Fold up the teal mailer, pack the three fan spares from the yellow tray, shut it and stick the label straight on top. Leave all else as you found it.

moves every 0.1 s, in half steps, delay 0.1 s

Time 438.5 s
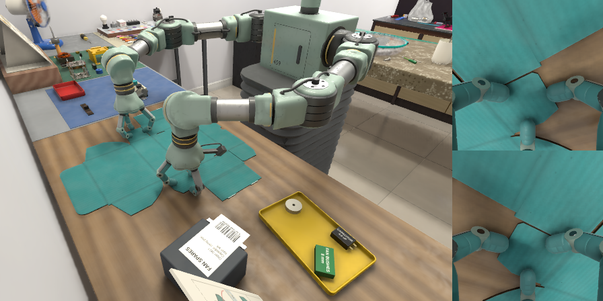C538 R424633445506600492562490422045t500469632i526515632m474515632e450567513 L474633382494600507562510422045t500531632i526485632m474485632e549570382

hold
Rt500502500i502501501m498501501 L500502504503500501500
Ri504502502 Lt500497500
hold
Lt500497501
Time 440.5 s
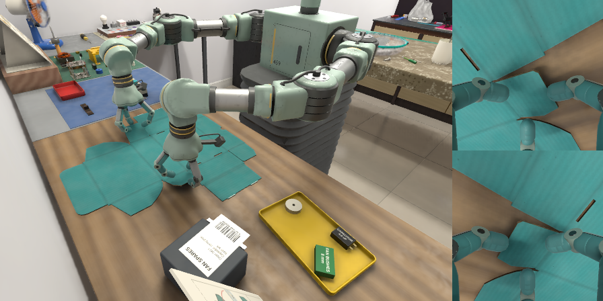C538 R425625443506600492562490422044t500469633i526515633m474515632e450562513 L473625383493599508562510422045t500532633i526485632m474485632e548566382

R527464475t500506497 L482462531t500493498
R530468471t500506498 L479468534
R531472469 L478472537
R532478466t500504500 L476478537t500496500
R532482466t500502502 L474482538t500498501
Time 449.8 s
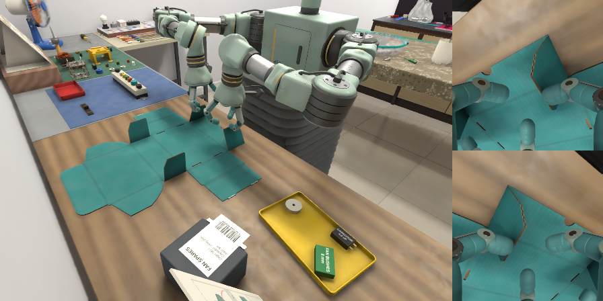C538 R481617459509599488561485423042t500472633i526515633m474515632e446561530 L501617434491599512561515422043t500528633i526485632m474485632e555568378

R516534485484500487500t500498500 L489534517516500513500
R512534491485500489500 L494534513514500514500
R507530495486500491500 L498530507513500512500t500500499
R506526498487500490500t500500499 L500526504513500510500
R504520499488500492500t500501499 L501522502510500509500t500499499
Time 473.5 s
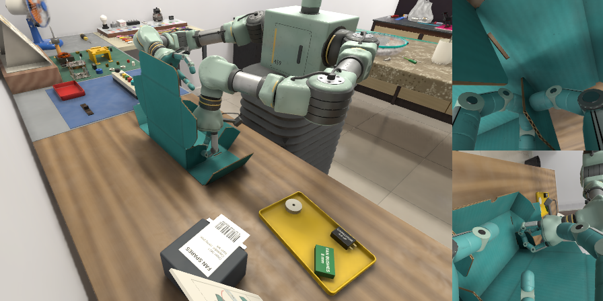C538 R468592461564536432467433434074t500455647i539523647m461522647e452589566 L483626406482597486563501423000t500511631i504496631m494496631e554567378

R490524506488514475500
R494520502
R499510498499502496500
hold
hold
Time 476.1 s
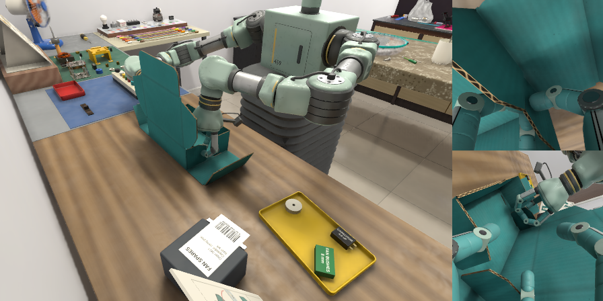C538 R453606451562519424444442441073t500456647i539523647m461522647e453600556 L483626406482597486563501423000t500511631i504496631m494496631e554567378

R491514493512504487500t500498500
R494514496
R499512496505502496500
R499512498
Rt500497501m495499501
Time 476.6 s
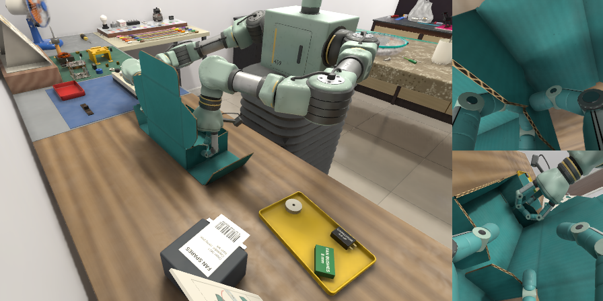C538 R451608450562519424439450438072t500456646i539523647m465523646e453600554 L483626406482597486563501423000t500511631i504496631m494496631e554567378

Rm493498501
Rm492498501
Rm491498500
hold
Rt500496500m490498500 L502524499t500484489i482512481m520512482
Rm489498501 L502516499t500494497i493505495m508505495
Rm488497501 L502508499t500501500i501500500m500500501
Rm487497501 L502500499t500502500i502499500m498499500
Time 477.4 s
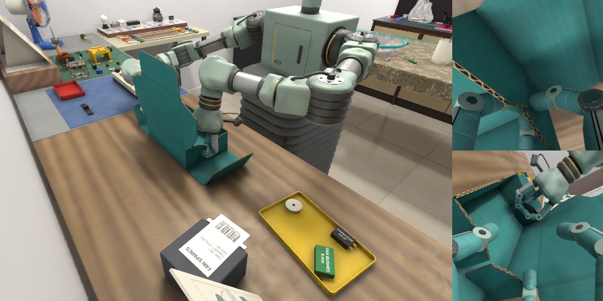C538 R451608450561519423438451439072t500455647i539523647m465523646e453600554 L483626406483598486563500423000t500511631i504496632m494496632e554567378

Rm486498500 L503494501t500504500i502498500m497498500
Rm485498500 L503484501t500505500i503498500m496498500
Rm484498500 L503474503t500513501i513493500m489494500
Rm484497500 L506460504t500518503i520490501m482490501
Rt500498500m483497500 L509450505t500517508i524487510m477487510
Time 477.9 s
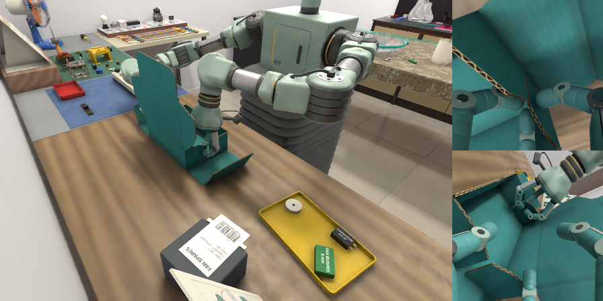C538 R451608450561519423439450439073t500454647i539523647m465523647e453600554 L484623406484598487563500422020t500522632i513491632m485491632e554566378

L509444505t500520514i521489514m480489514
Rt500499500m483496499 L511440502t500513511i514493511m486492511
Rm483496499 L529446480507500502500i507497505
L549448455514502503500m498499502
Rm482495499 L569452430524502508500
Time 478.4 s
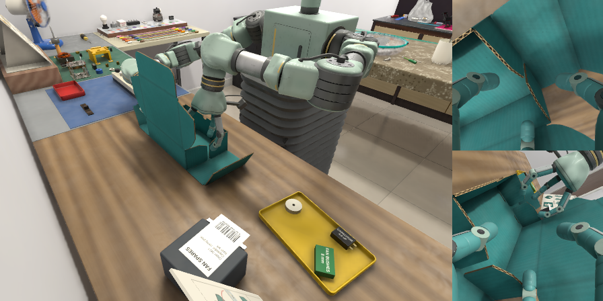C538 R451607450561519423439450439074t500454647i539523647m463524646e453600554 L487612405483598489563502422073t500544647i539478646m461477646e556559377

L579450417533504508500t500501500
Rt500500499 L586460408539504511500
Rt500501500m482494499 L588474406540504510500
Rm482494499 L586502402540504510500
L581524404538504509500
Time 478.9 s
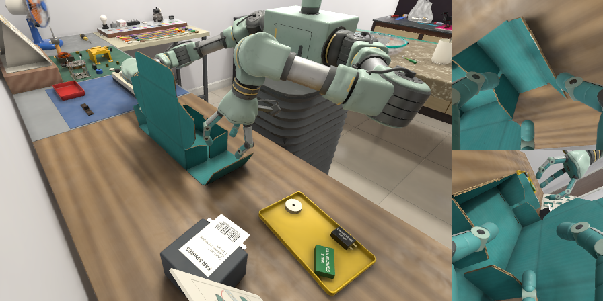C538 R451607450561519423439449439074t500455646i539523647m462524646e453600554 L504603388477596514560526424074t500545647i539478646m461478647e582561367

Rm481494499 L570536415532502509500
L555534431524502508500
Rm481493499 L533520459515502505500
hold
hold
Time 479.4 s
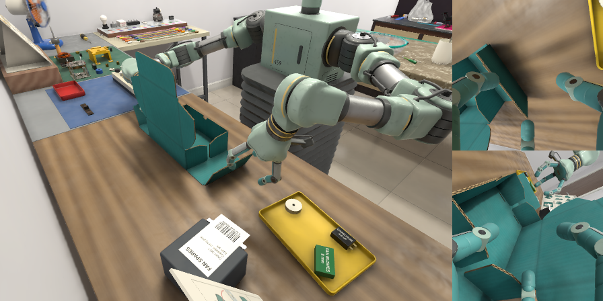C538 R451607449561519423439449439074t500455646i539523647m462523646e453600554 L516609372472590534556544430074t500545647i539478646m461478647e601569364

Rm481494499
hold
Rm480494499
L500500500
L501514502
L501540504499498498500
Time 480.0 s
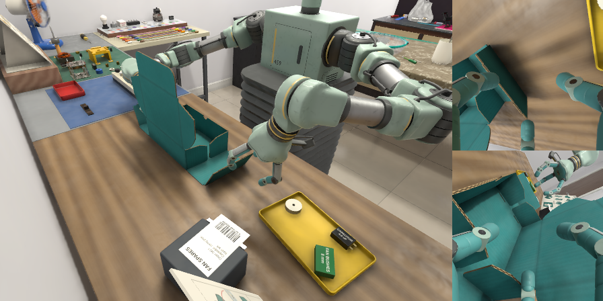C538 R451607449561519423439449439074t500455647i539523647m462523646e453600554 L517609372472590534556544430074t500545647i539478646m461478647e601569364

L500564506
Rt500499501m480493500 L495572509
L488562518500498500500
Rt500499500m480493499 L476542531
L466520544506500504500
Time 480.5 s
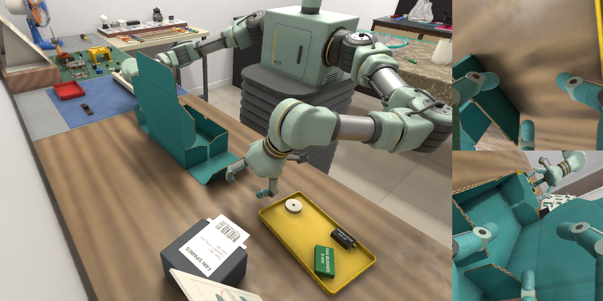C538 R451607449561519423439449439074t500455647i539523647m461523648e453600554 L516622374472590534558544431074t500545647i539478646m461478647e601574365

L458504551516500513500
L457496554525500520500
Rt500499500 L457492554528500523500
L458492551526500522500
Rm480494498 L458494551523500519500
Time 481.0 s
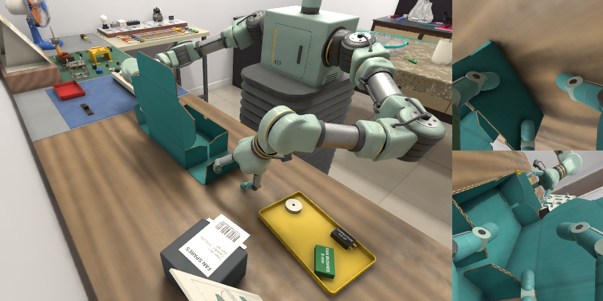C538 R451607449561519423439449439074t500455647i539523647m461522647e453600554 L506623385463581545552559438073t500545647i539478646m461478647e598581366

L463496547517500517500i500499500m500499500
L468498538513500512500
Rm480494498 L477500528509500507500
L483500522
L488500518i500498500
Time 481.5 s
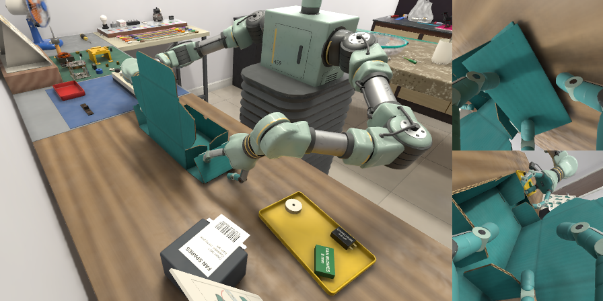C538 R451607449561519423439449439074t500455647i539523647m461522647e453600554 L499622394455571554545570445073t500545647i539478646m462478646e595587367

Rm480494498 L490500513m499498500
L495498509501500502500i501500500
L497494503504500505500
Rm480494498 L500488500510500509500i500501500m499499501
L503482497516500513500
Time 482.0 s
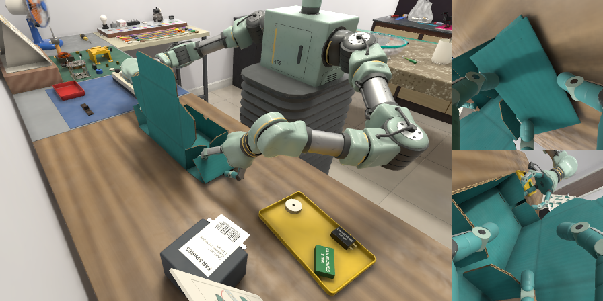C538 R451607449561519423439449439074t500455647i539523647m461522647e453600554 L498622396454570555544572446075t500546647i539478646m461477646e594588367

Rm480495498 L503474497520500518500m500501500
L503468497523500521500t500497500
L500462500525500520500
L497458503523500519500
L491460510518500514500t500496499
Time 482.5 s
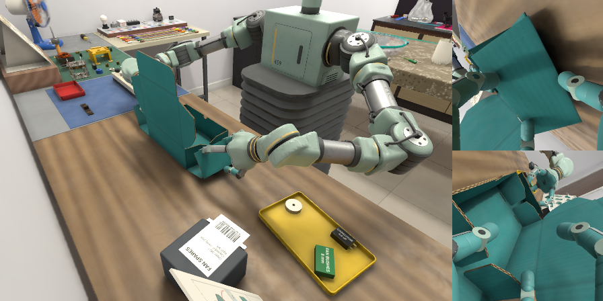C538 R451607449561519423439449439074t500455647i539523647m461522646e453600554 L499616395446554565535584459075t500547647i539478646m461477647e599592368

L484464515513500510500t500495499
Rm479495499 L479472519506500504500
L478482520497500499500
L473490524488500492500
L469496529478500483500t500499501
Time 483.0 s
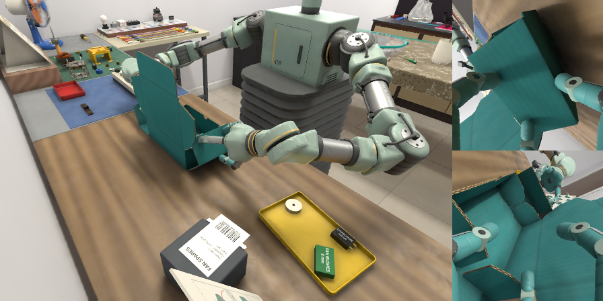C538 R451607449561519423439449439074t500455647i539523647m461522646e453600554 L496610398444548567531588463072t500543646i539478646m461477646e597593368

L464500535472500477500
L463498536466500473500
L463498536462500470500t500501500
L464494535462500468500
Rm480495499 L466496533462500468500t500501500
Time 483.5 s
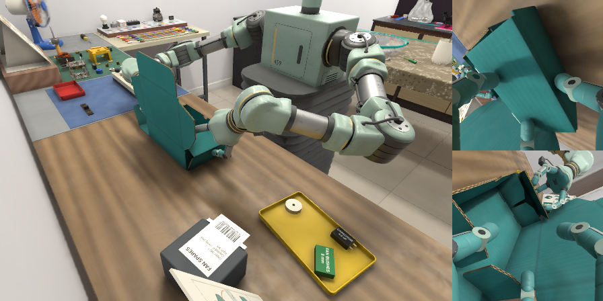C538 R451607449561519423439449439074t500455647i539523647m461522647e453600554 L489610404455571554545570445072t500543646i539478646m461477646e585584368

L467498530462500468500t500501501
L473500524468500474500t500501501
L482500514479500485500
Rt500500499
Rm481495499
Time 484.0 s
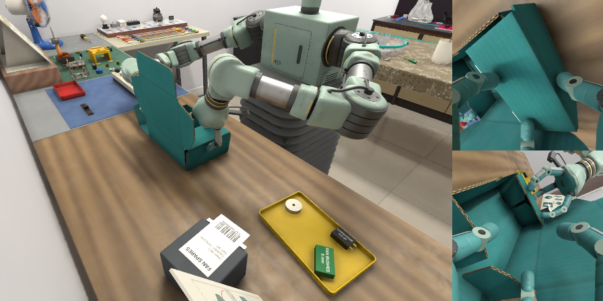C538 R451607450561519423439449439074t500455647i539523647m461523647e453600554 L484610409470588536556547432074t500545647i539478646m461478646e568571371

hold
Rt500499500
hold
Rt500499501 L499500503499500498500t500499499
L493502509490500491500
L483506517477500481500
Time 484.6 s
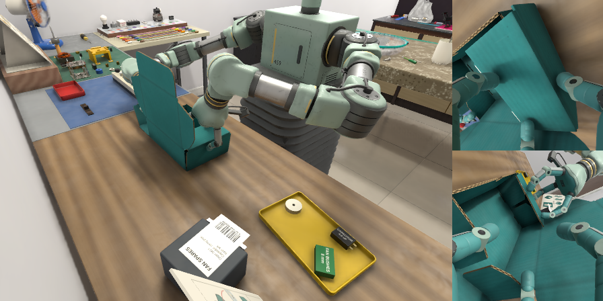C538 R451607450561519423439449439074t500455646i539523647m461523647e453600554 L484610409471589535557546432074t500545647i539478646m461478646e568570371

L478514521466502473500
L480524521462502470500i496502496m503502498
L486532514462500470500i489506486m510506488
Rm481494499 L493538509465500471500t500501500i489506487m511506486
Rt500498501 L499540503471500475500i491505492m510506490
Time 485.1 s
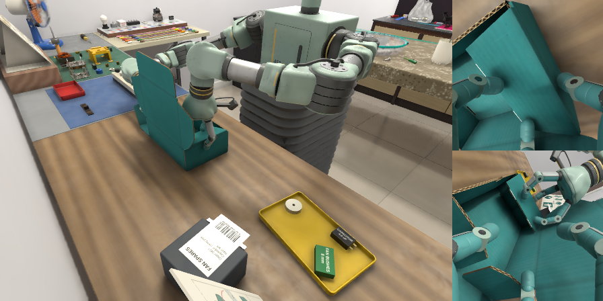C538 R451607450561519423439449439074t500455647i539523647m461523647e453600554 L480615412490599512563516424062t500545646i530483637m468481639e553561379

L502538499478500483500t500497500i496503499m505503498
L504532494487500490500t500484497i492505497m508505499
L506528493t500471491i482510490m518511492
Rt500499500 L506528493t500464485i476514482m525515483
L506528498t500469487i482510487m519512486
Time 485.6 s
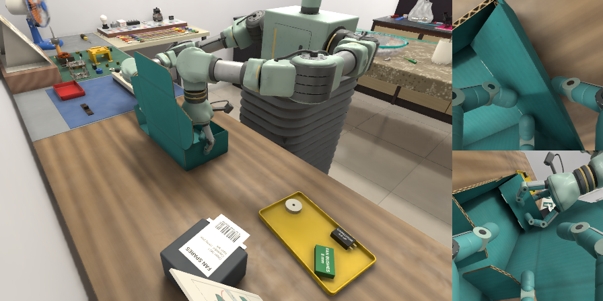C538 R451607449561519423439449439074t500456647i539523647m461523647e453600554 L481622411500600499564499423028t500533643i514492627m485490629e546558384

Rm482494499 L502526499t500480488i487508491m514509488
Rt500498499m483494498 L504526499t500482483i489507495m511508492
L503528497t500485481i491506498m509507495
L505528496t500491487i495503501m505503499
Rt500496500m483493499 L505522496t500497494i500500503m500500502
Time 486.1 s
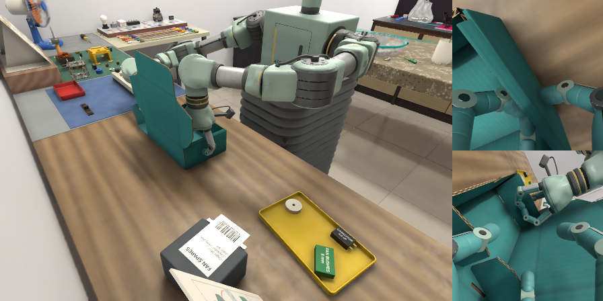C538 R451607450561519423439449439074t500456646i539523647m460523647e453600554 L482625410501600499563499423009t500522631i506496624m492496624e546561384

L505518496t500502500i505498504m496498503
L505514496t500503502i506498504m494498503
Rm483494499 L505512496t500501503i504500504m496500503
Lt500498501i500502501m500502501
Rt500496501m483494499 L505502496t500495498i499503498m502503498
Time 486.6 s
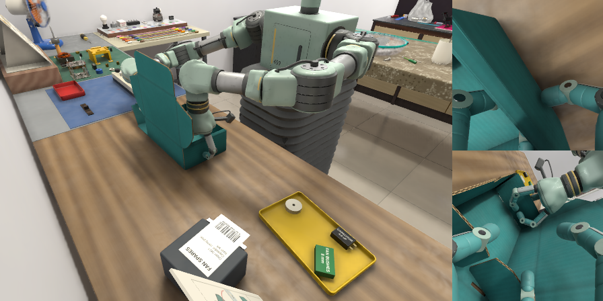C538 R451607450561519423439449439074t500456646i539523647m461522647e453600554 L482628409500600499563499422018t500524630i510492629m489492628e547563383

Lt500496498i496505496m504504497
Lt500495499i494505498m506505498
Rt500495501 Lt500497501i497504501m503503501
Lt500498502i499503502m501502502
R504514500m484494499 Lt500499501i501502501m499502501
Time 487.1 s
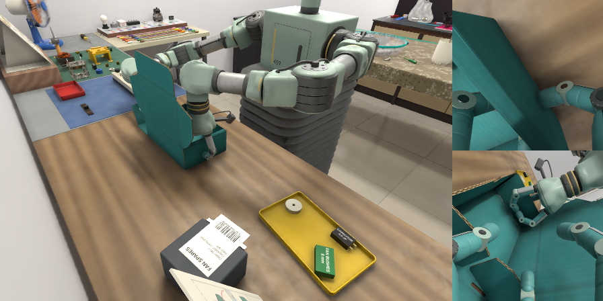C538 R451607450561519423439449439074t500456647i539523647m461522647e453600554 L483628409500600499563499422012t500521631i508493629m491493629e547563383

R504502500t500495500 Lt500500501i502502501m498501501
R506488500504498500500 Lm498501501
R510468503503496514500 Lt500501500i503501501m497501501
R517454506505492528500t500501500i498498500m496498500 Li503501502m497500502
R537452511506486536500t500511499i488493498m517497499 L506502498
